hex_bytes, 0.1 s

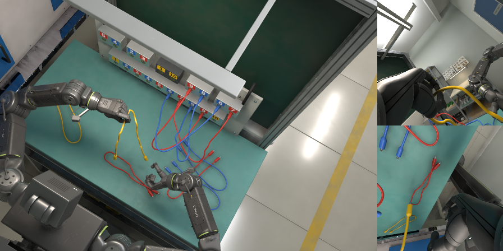R 37 1505 408, -72 17 67, -30 80 -53, 27, tips 13 12 91, 13 67 91, 6 37 62, -8 34 55, -18 33 50. L -48 1293 519, 68 68 -28, -65 73 20, 0, tips 15 -38 89, 15 -51 90, 5 -38 53, -9 -36 47, -18 -35 43. Base. Camera 1710, 12 92 37, 99 -13 0

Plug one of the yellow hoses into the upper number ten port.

7B17D681D8578AE99CA92800800800800800800800800800800800800800800800800800800800800800FFF800800800800800800800800800800800800800800800800800800
